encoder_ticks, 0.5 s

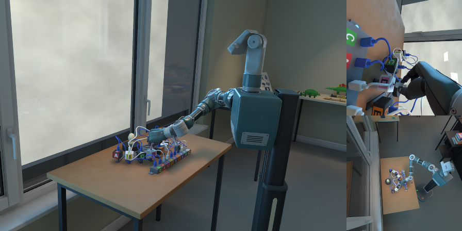R joints 54 74 -89 122 -5 -63 46, 500 -339 100, 35 -64 -68, 91 40 9, 2, tips 17 33 125, 16 55 127, 6 45 63, -10 43 56, -22 42 51. Torso joints 733. Base. Camera 281 1247 714, 6 -96 -26, -99 -8 7
2662,2893,1033,3436,1988,1326,2573,2,17,33,125,16,55,127,6,45,63,-10,43,56,-22,42,51,733,0,0,2048

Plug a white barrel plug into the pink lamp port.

2657,2891,1032,3436,1981,1324,2579,0,18,47,121,18,41,121,6,45,63,-10,44,56,-21,42,51,733,0,0,2048
